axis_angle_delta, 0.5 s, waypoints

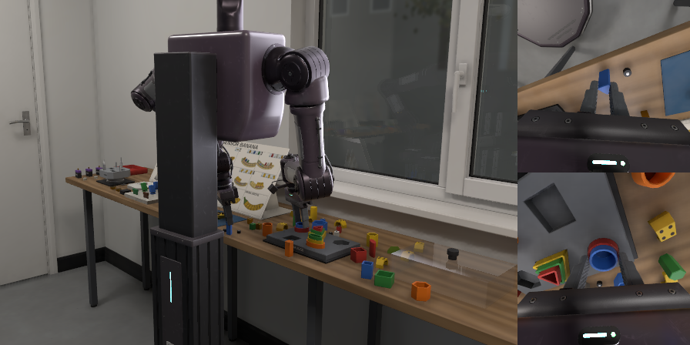R 434 24 53, 16 -8 -98, 44 90 0, 46. L 286 229 52, 14 -10 -99, 56 83 0, 17. Base. Camera -961 -956 556, 75 63 -19, 65 -76 1

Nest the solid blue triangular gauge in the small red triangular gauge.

right position: 0.0 0.0 1.0; gripper: 5.2
left position: 0.0 0.0 1.5; rotation: 0.01 -0.99 -0.15 0.1; gripper: 0.0
